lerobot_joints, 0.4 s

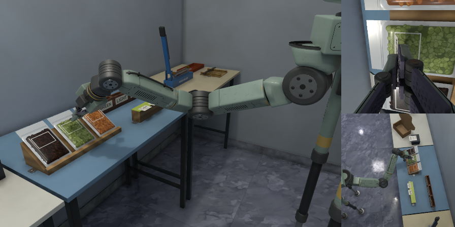R joints 20 63 -56 88 17 -93 -38, 947 109 129, 72 -16 -68, -66 15 -73, 0. Torso joints 575. Base. Camera 377 769 484, 29 -87 -40, -95 -32 0
{"j1.pos": 20.3, "j2.pos": 63.4, "j3.pos": -56.3, "j4.pos": 88.5, "j5.pos": 17.0, "j6.pos": -92.7, "j7.pos": -38.0, "grip.pos": 0, "t1.pos": 575.5, "forward.pos": 0.0, "left.pos": 0.0, "turn_left.pos": 0.0}

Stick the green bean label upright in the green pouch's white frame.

{"j1.pos": 20.1, "j2.pos": 63.4, "j3.pos": -56.3, "j4.pos": 88.1, "j5.pos": 16.9, "j6.pos": -92.2, "j7.pos": -38.0, "grip.pos": 0, "t1.pos": 575.5, "forward.pos": 0.0, "left.pos": -0.1, "turn_left.pos": 0.0}
